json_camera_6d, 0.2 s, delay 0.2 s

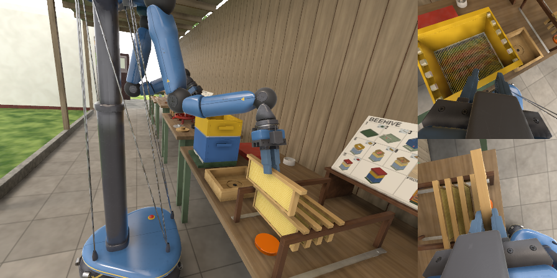R 193 95 596, 7 99 -10, -93 3 -37, 19. L -33 -217 1226, 54 84 5, -30 25 -92, 36. Base. Camera 1227, 9 -95 -29
{"right": {"position": [0.193, 0.095, 0.596], "rotation": [0.367, -0.118, -0.923, -0.928, 0.026, -0.373], "gripper": 0.019}, "left": {"position": [-0.033, -0.217, 1.226], "rotation": [0.786, -0.488, -0.380, -0.295, 0.245, -0.924], "gripper": 0.036}, "base": [0.000, 0.000, 0.000]}

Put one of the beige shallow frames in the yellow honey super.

{"right": {"position": [0.220, 0.008, 0.671], "rotation": [0.659, -0.148, -0.737, -0.725, 0.138, -0.675], "gripper": 0.000}, "left": {"position": [-0.033, -0.217, 1.226], "rotation": [0.786, -0.488, -0.380, -0.295, 0.245, -0.924], "gripper": 0.036}, "base": [0.000, 0.000, 0.000]}
